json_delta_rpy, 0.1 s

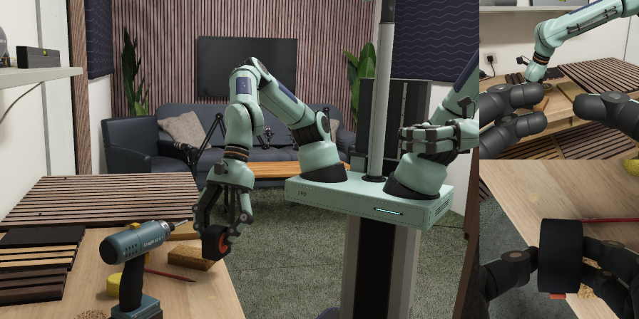R 816 -45 95, 42 7 -90, 16 -99 0, 32, tips 0 -27 176, 15 27 178, -15 27 178. L 506 249 320, 46 -88 -10, -89 -46 3, 24, tips 0 24 158, 15 -23 160, -15 -23 160. Camera 1582 587 481, -78 -59 -20, -60 80 2

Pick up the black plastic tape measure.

{"right": {"position": {"x": -5.5, "y": -9.0, "z": -0.4}, "rotation": {"roll": 0.3, "pitch": -0.3, "yaw": -6.0}, "grip": 0.11}}
